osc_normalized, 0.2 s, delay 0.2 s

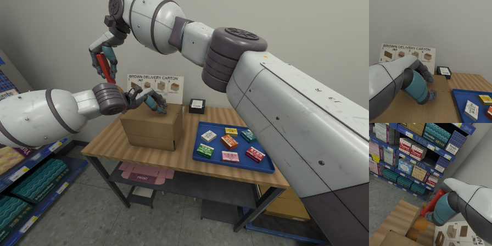R 824 310 365, -10 7 -99, 25 97 5, 16, tips 22 39 153, 30 75 154, 5 76 154. L 760 71 217, 19 -63 -75, -98 -6 -20, 24, tips 23 -36 152, 30 -82 155, 6 -80 153. Base. Camera 224 -6 536, 79 -4 -61, -6 -100 0

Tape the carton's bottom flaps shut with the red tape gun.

[-0.016, -0.068, 0.006, -0.006, 0.005, 0.003, 0.97, 0.000, 0.000, 0.000, 0.000, 0.000, 0.000, 0.000, 0.000, 0.000, 0.000, 0.000, 0.000, 0.000, 0.000, 0.000, 0.55, 0.000, 0.000, 0.000, 0.000, 0.000, 0.000, 0.000, 0.000, 0.000, 0.000, 0.000, 0.000]
